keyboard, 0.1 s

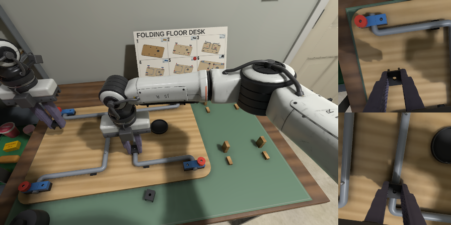R -119 497 279, 0 100 1, 99 0 15, 24. L -385 433 341, 0 100 0, 99 0 15, 24. Base. Camera 541, 0 74 67, 100 0 0

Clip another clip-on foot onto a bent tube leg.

R> f3 s1 x11 L> x11
